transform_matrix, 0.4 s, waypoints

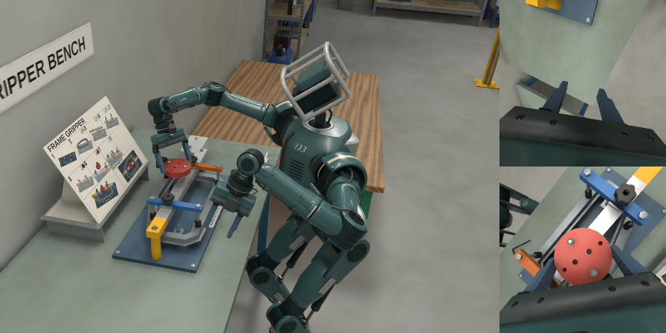R 509 -116 197, -17 40 -90, 92 39 -1, 100. L 483 344 259, 40 5 -91, -82 46 -34, 55. Base. Camera 779 1351 1086, -30 -80 -51, -95 32 5
right matrix: -0.344 0.923 -0.173 0.509 0.832 0.385 0.400 -0.116 0.436 -0.007 -0.900 0.197; gripper: 0.100
left matrix: -0.408 -0.820 0.401 0.483 -0.885 0.463 0.045 0.344 -0.222 -0.337 -0.915 0.259; gripper: 0.055
base: 0.000 0.000 0.000

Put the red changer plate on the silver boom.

right matrix: -0.500 0.830 -0.249 0.504 0.746 0.558 0.363 -0.092 0.440 -0.004 -0.898 0.186; gripper: 0.090
left matrix: -0.408 -0.820 0.401 0.482 -0.885 0.463 0.045 0.345 -0.222 -0.337 -0.915 0.259
